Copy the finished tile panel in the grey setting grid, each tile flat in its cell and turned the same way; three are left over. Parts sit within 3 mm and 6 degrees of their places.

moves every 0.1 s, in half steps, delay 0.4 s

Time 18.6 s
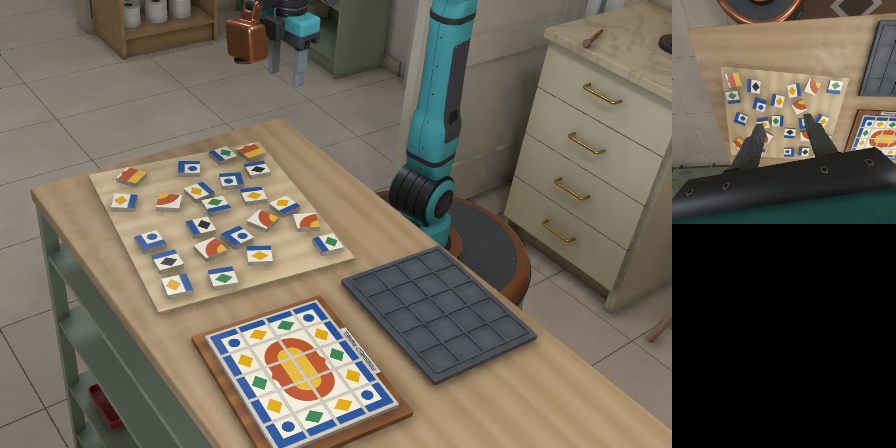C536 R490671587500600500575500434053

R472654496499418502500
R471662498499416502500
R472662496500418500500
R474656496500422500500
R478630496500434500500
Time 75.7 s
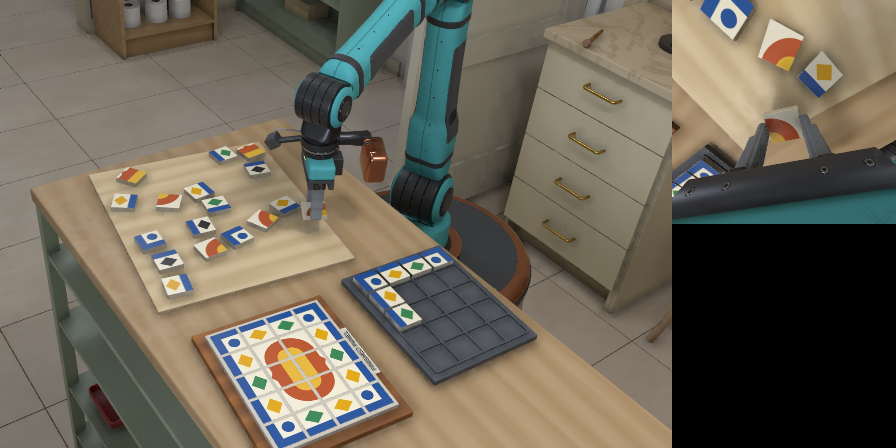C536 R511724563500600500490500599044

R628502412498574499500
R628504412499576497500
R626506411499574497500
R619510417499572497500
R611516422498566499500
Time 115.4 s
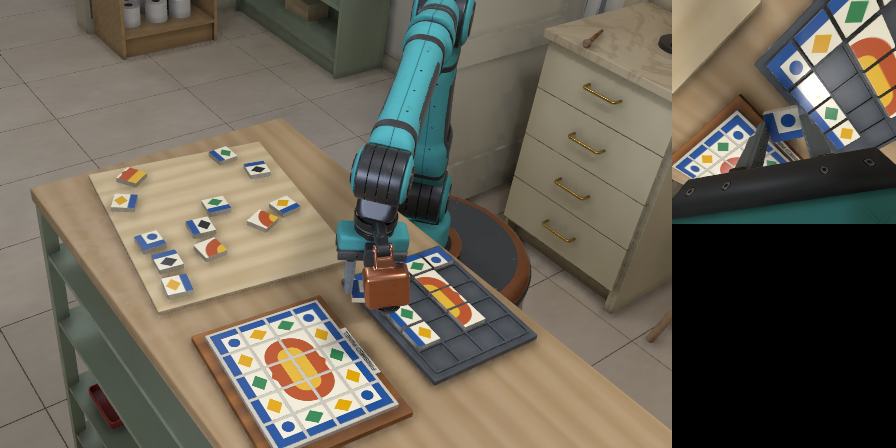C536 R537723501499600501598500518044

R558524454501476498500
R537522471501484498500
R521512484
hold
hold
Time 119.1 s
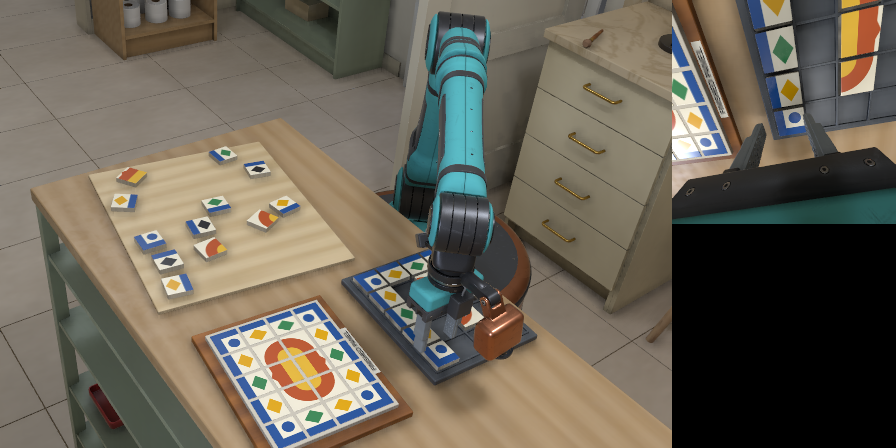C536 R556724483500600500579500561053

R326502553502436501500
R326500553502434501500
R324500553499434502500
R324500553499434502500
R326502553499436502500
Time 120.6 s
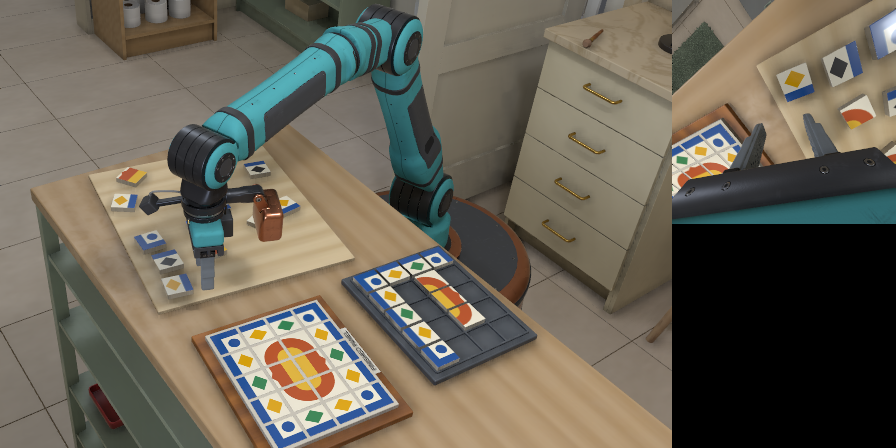C536 R459725512501600500467501594053

hold
R503504499502500501500
R503502499
hold
hold
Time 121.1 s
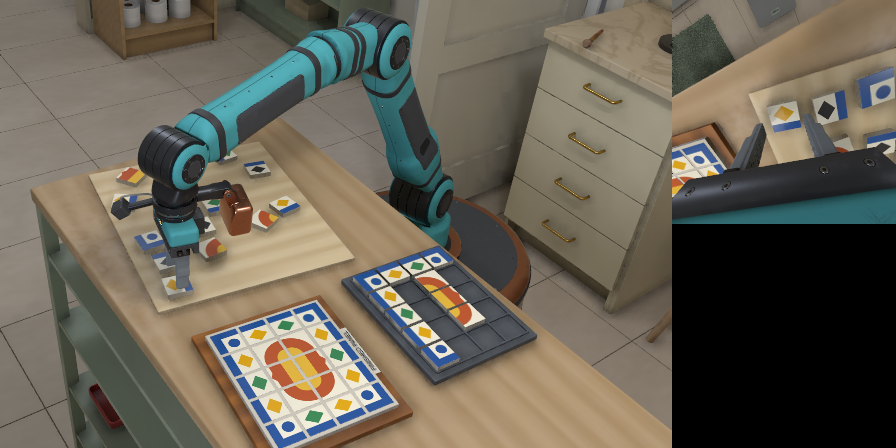C536 R451728514500600499458501591053

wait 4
R504500501
hold
hold
R503500499
hold
hold
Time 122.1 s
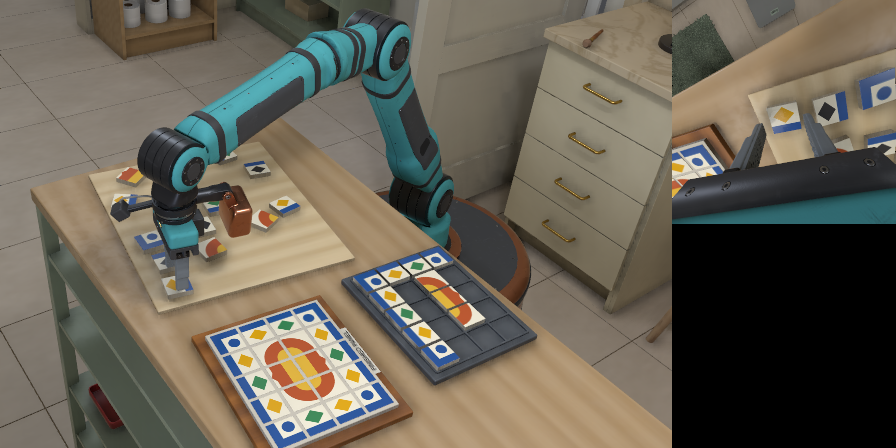C536 R451729514500600500458500591053

R502514501
R502528501
R502536501
R502532501
R502520501
R502512501500502500482
R503506499
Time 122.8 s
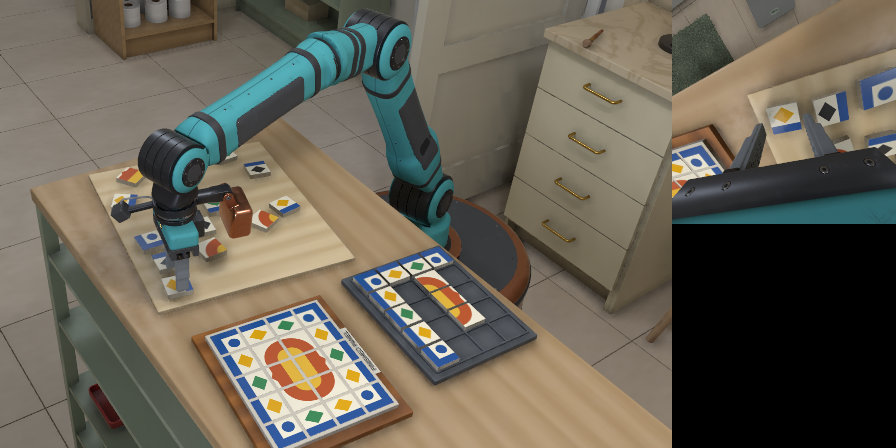C536 R451731514500600500458500591053

hold
R503504499500500500500
hold
hold
R503490499
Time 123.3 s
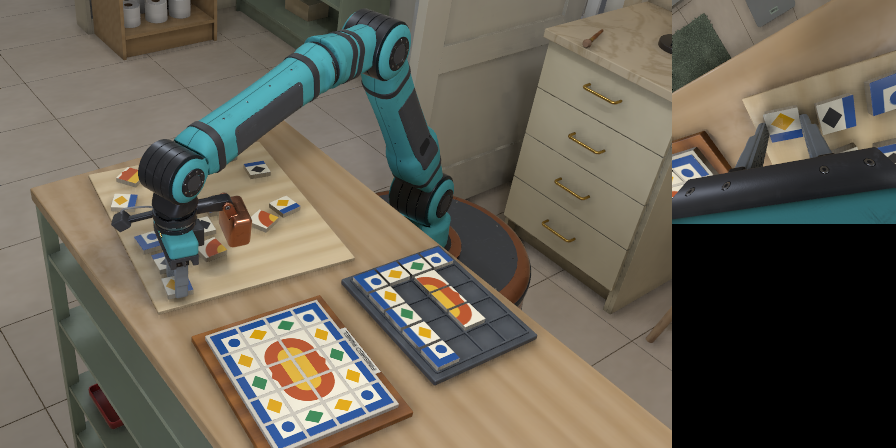C536 R451734514500600500459500591044

R504476500
R509460499500502500500
R518450498500504500500
R536452495500510500500
R559458490500518500500
R591468485500528500500
R618476483500536500500
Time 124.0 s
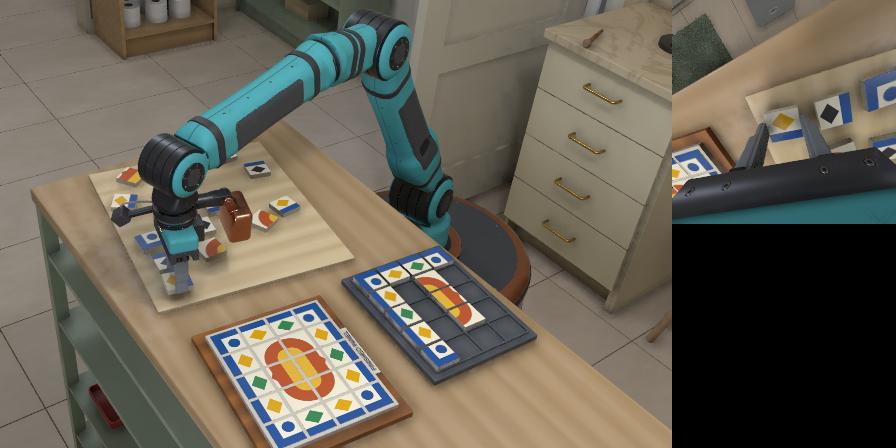C536 R452729514500600500459500591044

R643486479500542500500
R657494476500546500500
R666498475500550500500
R670502475498552499500
R672500476499552497500
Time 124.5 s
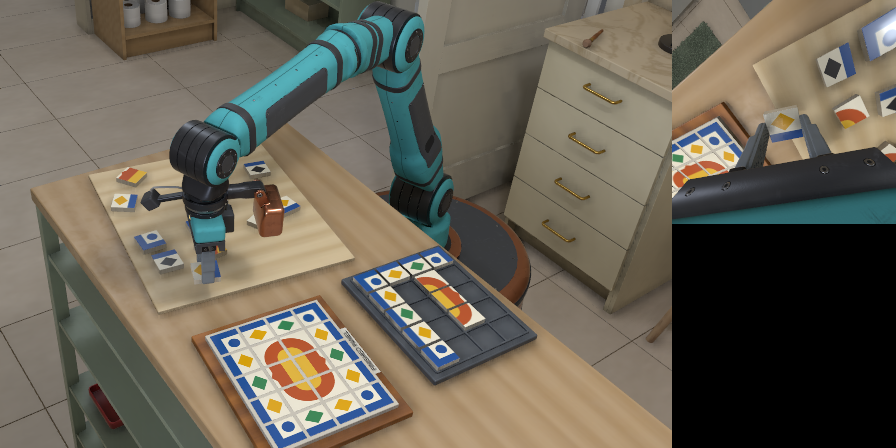C536 R469722511500600500477500597044

R672502476499552497500
R670500475499552497500
R671502473501552498500
R671500473500552500500
R673502474500552500500
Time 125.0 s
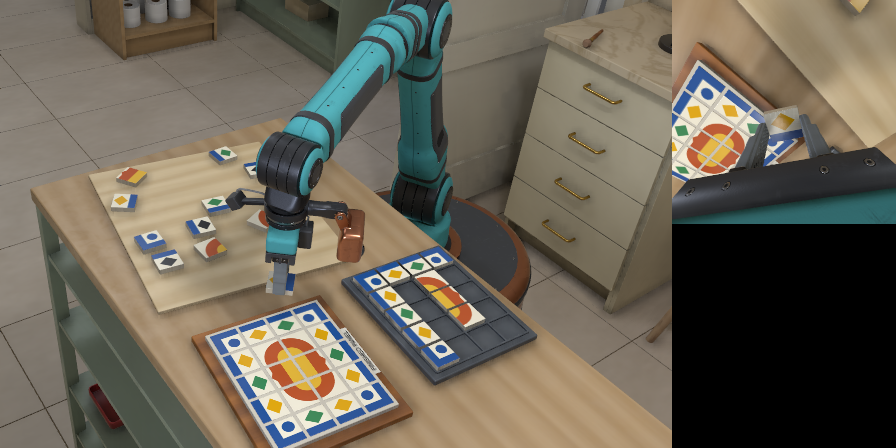C536 R503722507500600500513500599044

R671502473498552499500
R672502476499552497500
R670504475499550497500
R670506475499550497500
R661510476500548500500
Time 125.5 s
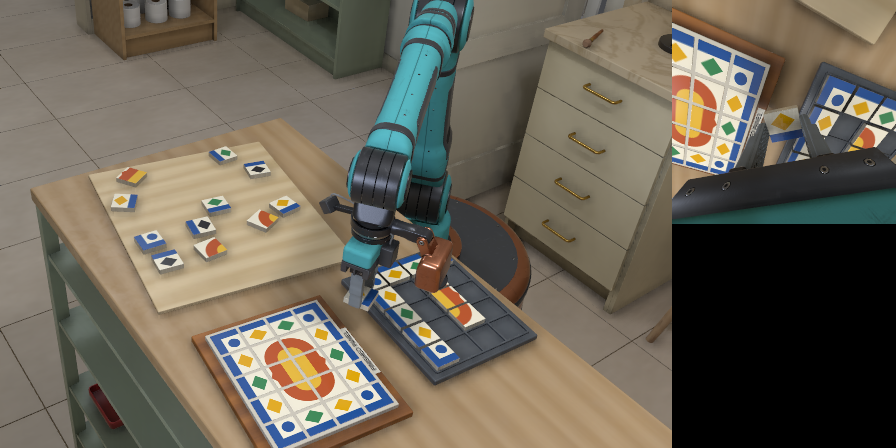C536 R536722501499600500547500588044

R650514478500546500500
R625518481501538498500
R600522485499530497500
R569522488499520497500
R544520491498514499500
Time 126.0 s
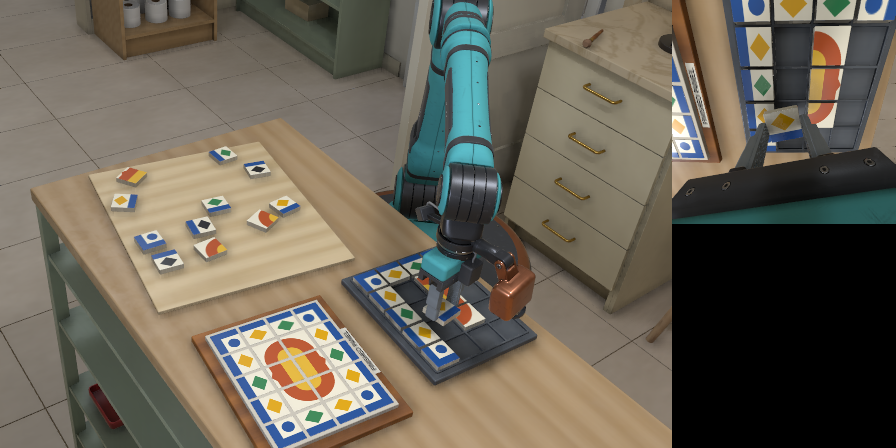C536 R569723497499600500574501567044

R523514496
R511508498
hold
hold
hold
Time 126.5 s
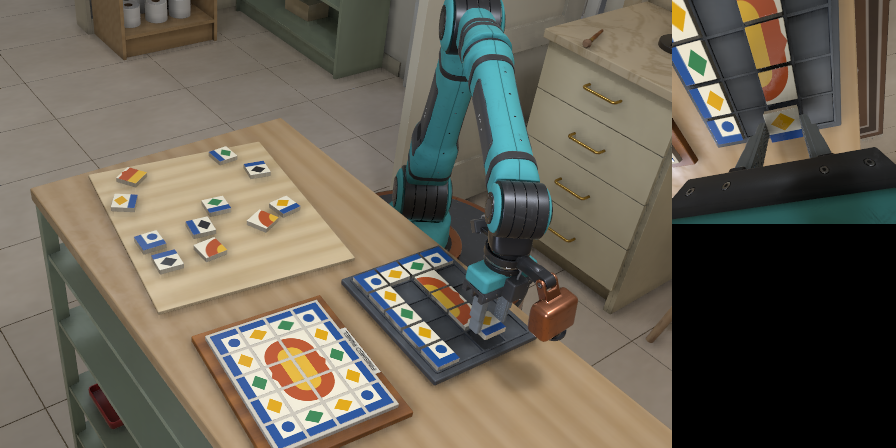C536 R583727495500600500584500554044

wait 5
R500504500
hold
hold
R503502499
hold
hold
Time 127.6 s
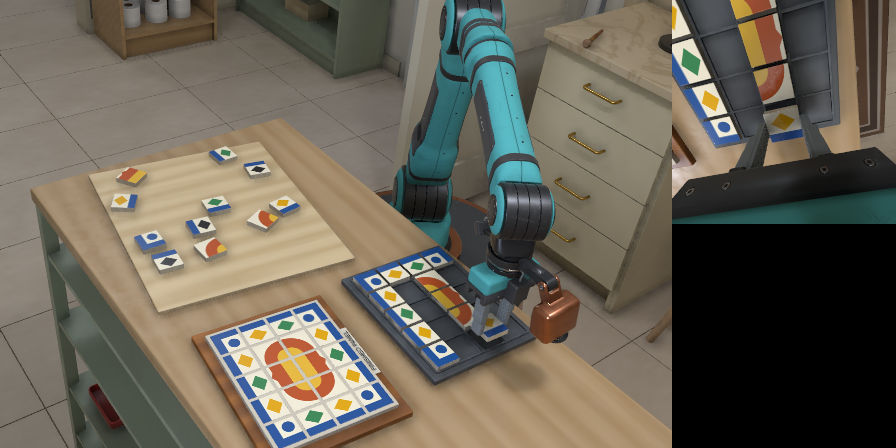C536 R583727495500600499584500554044

R502512501
R502522501
R502528501
R503528499
R503520499
R502514501
R502508501
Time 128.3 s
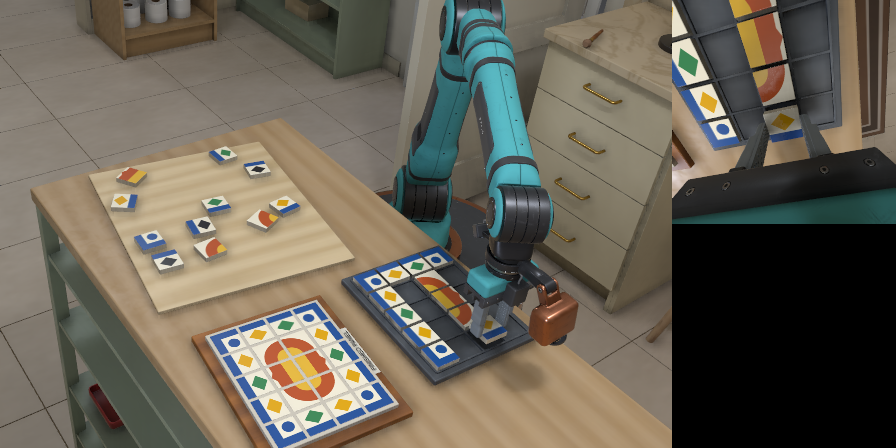C536 R583730495500600499584500554044

hold
hold
R503504499
R503504499500500500510
R503504499500500500509
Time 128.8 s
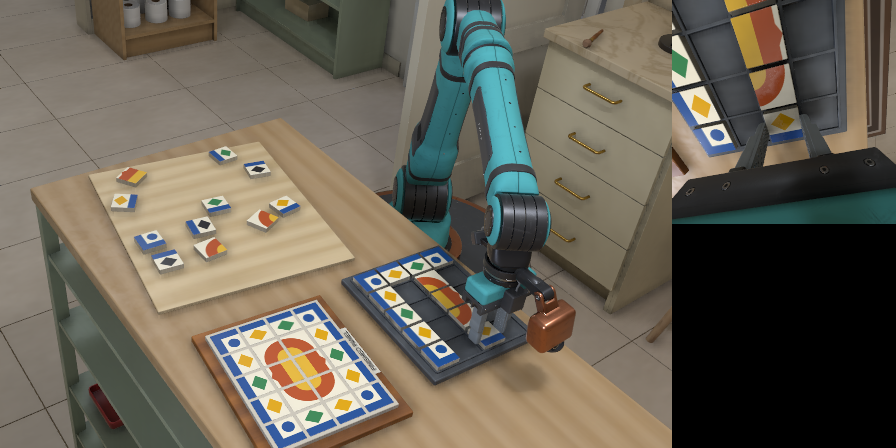C536 R583732495500600500584500554044

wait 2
R502498501
R502490501
R502478501
R497468503500502500500
R488462508502506501500
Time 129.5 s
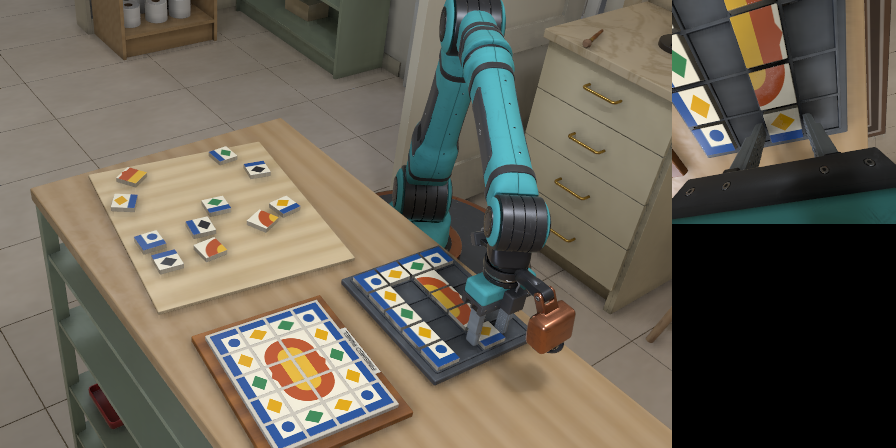C536 R583732495500600500584500554053

R471462521502512501500
R449468534502520501500
R422474554500530500500
R396482570500540500500
R374490585499550502500
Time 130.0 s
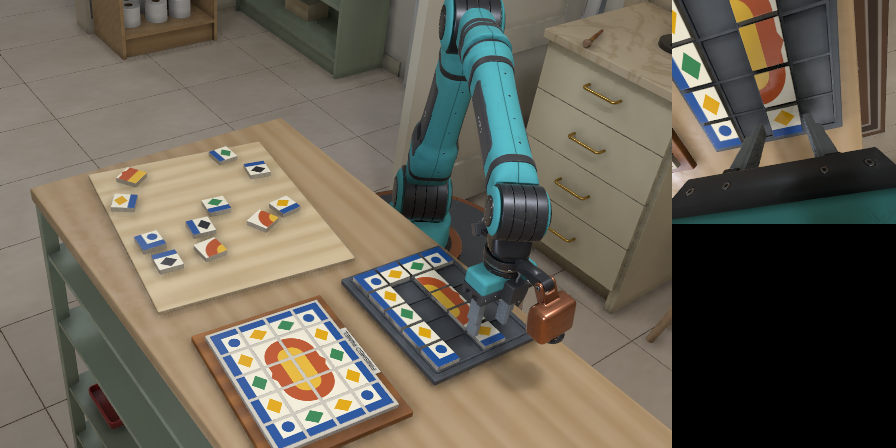C536 R581726496500600500585500552053

R359496594499556502500
R351500599499558502500
R348500601500560500500
R348502602502560501500
R348502602502560501500
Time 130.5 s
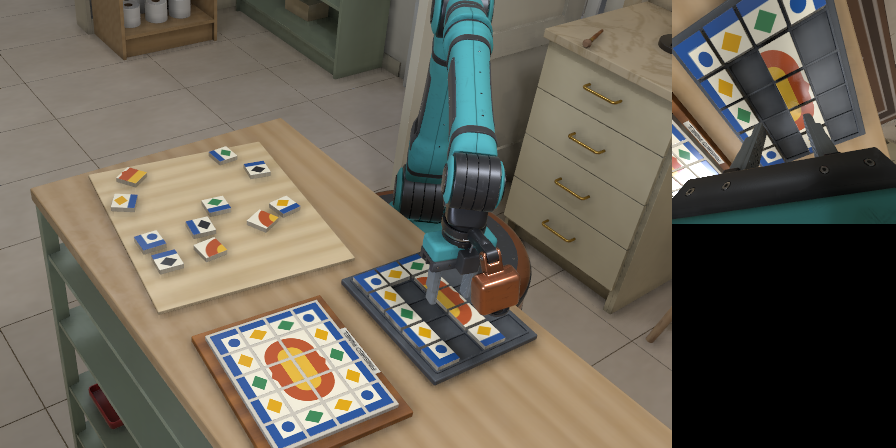C536 R560723510500600500596500527053

R348502602501560503500
R348500602501560503500
R348500602501560503500
R346502602501560503500
R345502604501560503500
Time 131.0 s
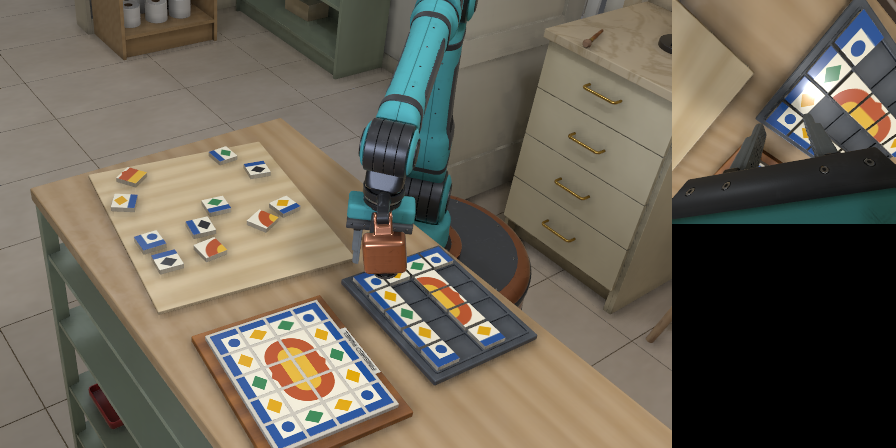C536 R529723530501600500599499485053

R345502604501560503500
R345502604501560503500
R348504602501558503500
R354508596501556503500
R366514588502552501500
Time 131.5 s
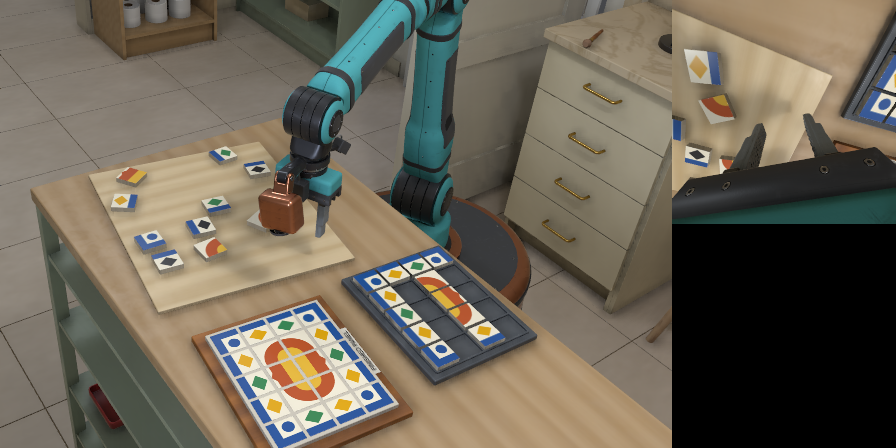C536 R498723550501600500584499446053

R388520575502544501500
R411524560502534501500
R439524541501524503500
R463520524501514503500
R481516510501508503500
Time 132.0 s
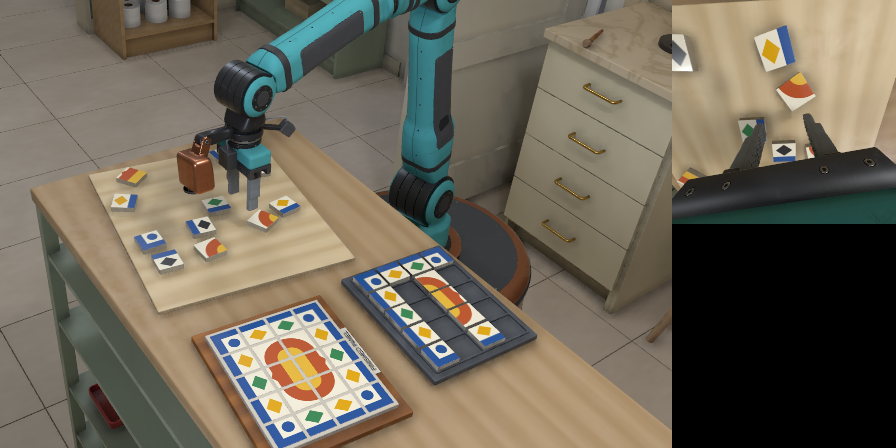C536 R469724569501600499558499419053

R492512503
hold
hold
hold
hold
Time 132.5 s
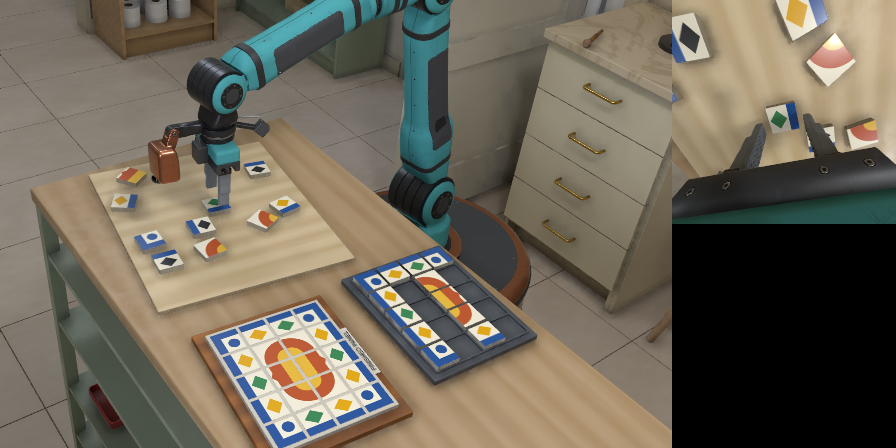C536 R461728574500600500548500412053

R503516499
R504530500
R504536500
R504532501
R502522501
R502512501500500500482
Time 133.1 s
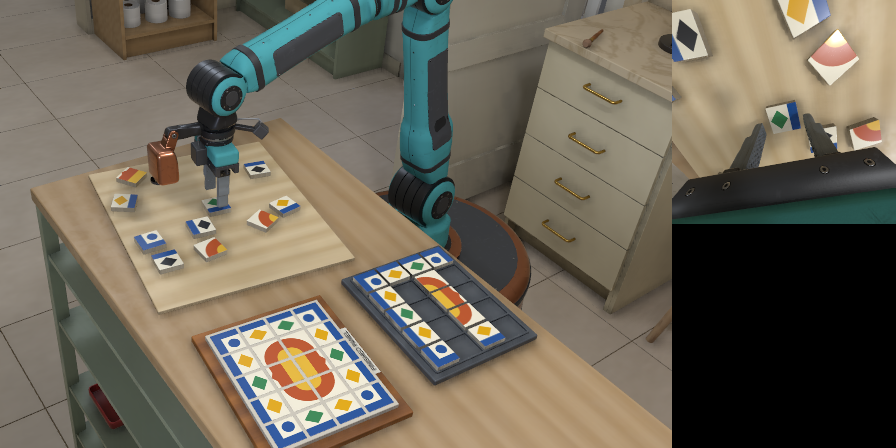C536 R461730574500600500548500412053

R503506499
hold
hold
hold
hold
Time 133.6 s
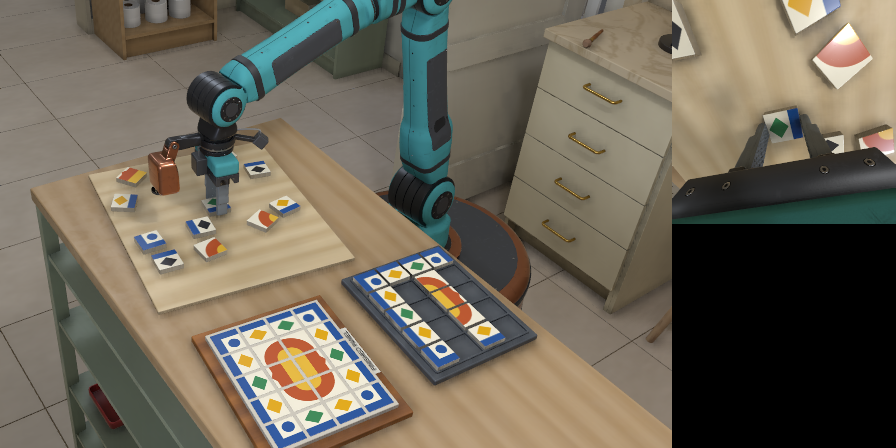C536 R461734575500600500548500412044

R503490499
R503476499
R508460495
R517452489
R533454476
R551460462
R575468443500498500500
R599476424
R620486409
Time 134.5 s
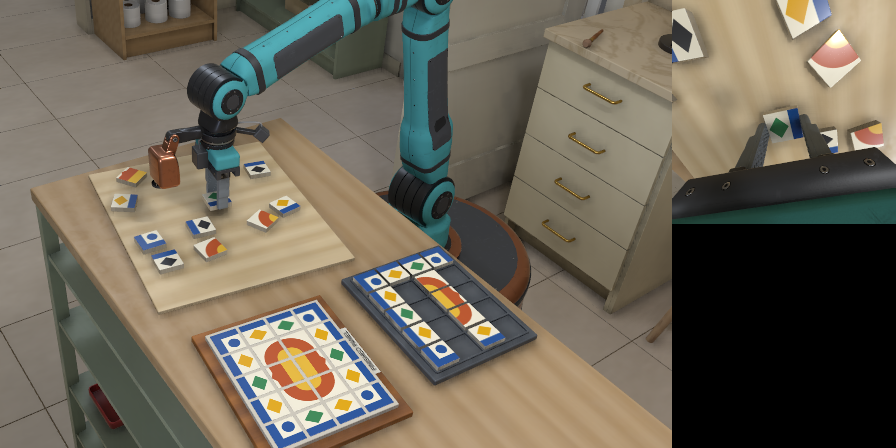C536 R462728574500600500548500412044

R633494397500498500500
R642500391
R645502388499496497500
R645502388
R645502388499496497500
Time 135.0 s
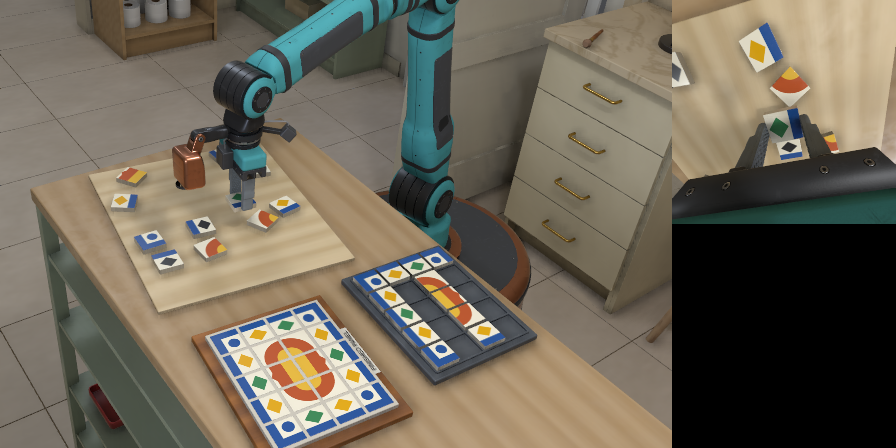C536 R479723561500600500549500413044

R645502388
R646502386
R646504386498498499500
R646502386
R645502388498498499500
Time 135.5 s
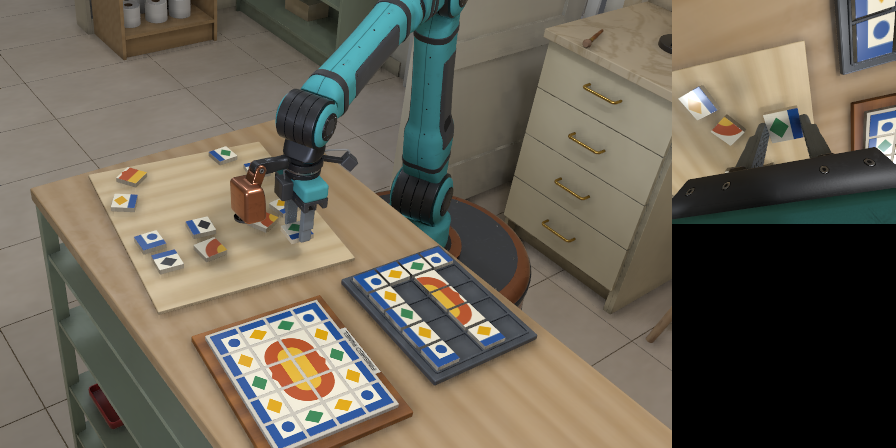C536 R507722539500600500551500414044

R645502388501498498500
R645504388501496498500
R645508388
R637512392
R628516401
